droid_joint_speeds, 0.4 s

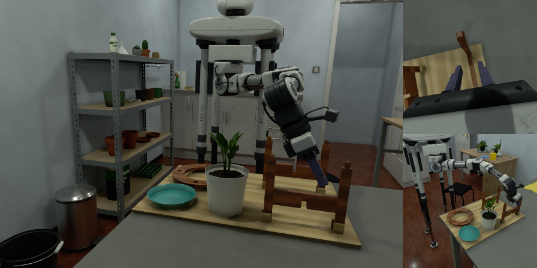R joints -52 96 100 59 -70 -90 79, 848 363 145, -2 50 -87, 100 4 0, 36. Torso joints 605. Camera 1553 271 390, -93 -28 -22, -29 96 2

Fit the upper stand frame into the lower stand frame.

[0.01, -0.03, 0.01, -0.01, 0.02, 0.02, -0.01, 0.67, 0.000]
